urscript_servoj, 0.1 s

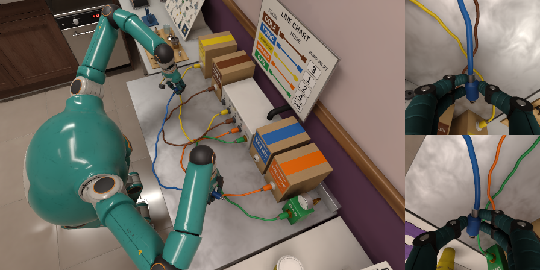R joints 113 98 -60 126 103 -102 9, 416 -325 142, 13 -15 -98, 68 73 -2, 14, tips 0 -14 144, 12 16 145, -12 17 147. L joints 151 78 -103 121 109 -86 16, 445 203 140, 15 12 -98, -60 80 1, 13, tips 0 15 144, 12 -14 145, -12 -16 147. Torso joints 374. Base. Camera 263 -603 995, 20 51 -83, 93 -36 0
servoj([1.9661, 1.7175, -1.0414, 2.2007, 1.8038, -1.7771, 0.1571]) # right
rq_move(227) # right
set_thumb([0.000, -0.014, 0.144]) # right
set_index([0.012, 0.016, 0.145]) # right
set_middle([-0.012, 0.017, 0.147]) # right
servoj([2.6339, 1.3563, -1.7912, 2.1163, 1.8982, -1.4966, 0.2781]) # left
rq_move(228) # left
set_thumb([0.000, 0.015, 0.144]) # left
set_index([0.012, -0.014, 0.145]) # left
set_middle([-0.012, -0.016, 0.147]) # left
set_torso([0.374])
set_base([0.000, 0.000, 0.0000])

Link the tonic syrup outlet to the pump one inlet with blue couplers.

servoj([2.0165, 1.6415, -1.0963, 2.1373, 1.7760, -1.7468, 0.0148]) # right
rq_move(255) # right
set_thumb([0.000, 0.006, 0.135]) # right
set_index([0.012, 0.004, 0.141]) # right
set_middle([-0.012, -0.007, 0.136]) # right
servoj([2.6140, 1.2994, -1.7809, 2.0453, 1.8899, -1.4705, 0.1362]) # left
rq_move(255) # left
set_thumb([0.000, -0.005, 0.135]) # left
set_index([0.012, 0.002, 0.138]) # left
set_middle([-0.012, 0.006, 0.137]) # left
set_base([0.000, 0.000, 0.0001])
